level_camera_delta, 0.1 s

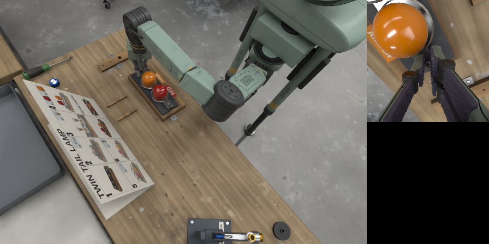R -82 781 585, -1 100 0, -99 -1 -14, 8. Camera 1714, 10 90 42, 99 -11 0

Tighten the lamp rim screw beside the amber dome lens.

R497500500500559500492
